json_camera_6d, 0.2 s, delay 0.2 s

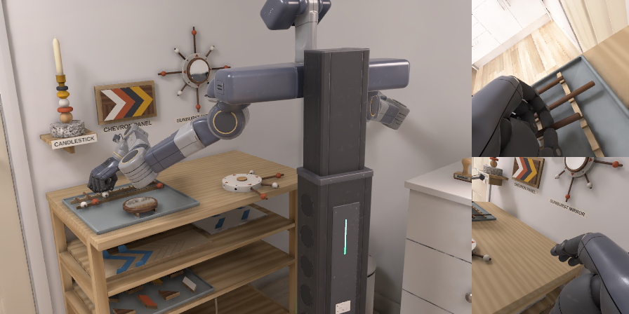R 357 -144 1909, -50 87 -5, -85 -47 23, 96, tips 15 -12 123, 21 106 124, 4 106 125, -13 107 122, -28 104 102. L -470 129 1603, -10 93 34, 80 -12 58, 0, tips 17 -37 105, 19 -54 107, 7 -44 66, -10 -40 59, -21 -40 54. Base. Camera 580, -3 -96 -27
{"right": {"position": [0.357, -0.144, 1.909], "rotation": [-0.179, -0.157, -0.971, -0.849, -0.474, 0.233], "gripper": 0.096, "thumb": [0.015, -0.012, 0.123], "index": [0.021, 0.106, 0.124], "middle": [0.004, 0.106, 0.125], "ring": [-0.013, 0.107, 0.122], "little": [-0.028, 0.104, 0.102]}, "left": {"position": [-0.470, 0.129, 1.603], "rotation": [-0.588, -0.334, 0.737, 0.802, -0.123, 0.584], "gripper": 0.000, "thumb": [0.017, -0.037, 0.105], "index": [0.019, -0.054, 0.107], "middle": [0.007, -0.044, 0.066], "ring": [-0.010, -0.040, 0.059], "little": [-0.021, -0.040, 0.054]}, "base": [0.000, 0.000, 0.000]}

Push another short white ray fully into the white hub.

{"right": {"position": [0.357, -0.144, 1.909], "rotation": [-0.179, -0.157, -0.971, -0.849, -0.474, 0.233], "gripper": 0.096, "thumb": [0.015, -0.012, 0.123], "index": [0.021, 0.106, 0.124], "middle": [0.004, 0.106, 0.125], "ring": [-0.013, 0.107, 0.122], "little": [-0.028, 0.104, 0.102]}, "left": {"position": [-0.470, 0.113, 1.599], "rotation": [-0.588, -0.333, 0.737, 0.802, -0.124, 0.584], "gripper": 0.000, "thumb": [0.018, -0.042, 0.103], "index": [0.020, -0.050, 0.105], "middle": [0.007, -0.044, 0.064], "ring": [-0.010, -0.042, 0.056], "little": [-0.021, -0.041, 0.052]}, "base": [0.000, 0.000, 0.000]}
